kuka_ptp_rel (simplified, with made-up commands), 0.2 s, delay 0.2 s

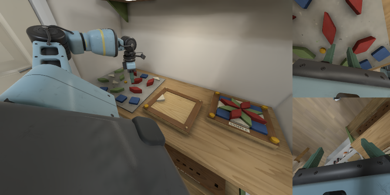R joints 158 35 -86 108 -56 102 -102, 411 -132 1062, 0 0 -100, 0 100 0, 110. L joints 76 115 -51 96 -72 81 -22, 312 659 884, 1 0 -100, -15 -99 0, 34. Torso joints 291. Base. Head 68 39. Camera 181 80 1203, 29 72 -63, 93 -37 0

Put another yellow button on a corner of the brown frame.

L: PTP_REL {A1 0.72, A2 -0.14, A3 -1.88, A4 -3.85, A5 0.67, A6 -0.02, A7 -9.25}
